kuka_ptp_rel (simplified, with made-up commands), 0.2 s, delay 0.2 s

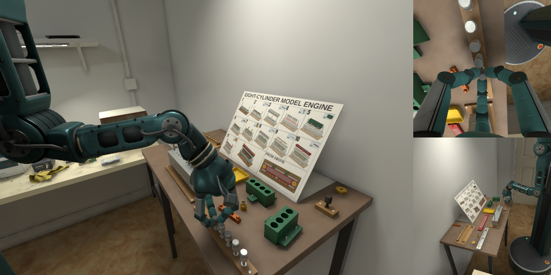R joints 62 -10 106 -13 -57 -160, 205 -278 52, 0 0 -100, -20 98 0, 10, tips 0 -13 152, 13 7 152, -11 6 152. Torso joints 821. Base. Camera -116 -415 395, 85 38 -37, 38 -92 -7

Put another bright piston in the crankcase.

PTP_REL {A1 -1.26, A2 0.30, A3 5.03, A4 -0.25, A5 -5.55, A6 -0.27}
GRIP(0.0)
